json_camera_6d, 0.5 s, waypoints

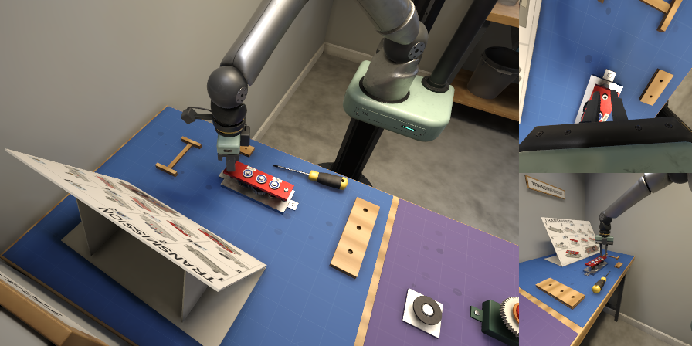R -70 -25 738, -4 61 79, 0 -79 61, 17. Camera 1496, 5 -61 -79
{"arm": {"position": [-0.070, -0.025, 0.738], "rotation": [-0.999, -0.028, -0.034, 0.001, -0.789, 0.614], "gripper": 0.017}}

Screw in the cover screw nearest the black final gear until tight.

{"arm": {"position": [-0.070, -0.024, 0.737], "rotation": [-0.408, -0.730, 0.549, 0.912, -0.295, 0.285], "gripper": 0.000}}
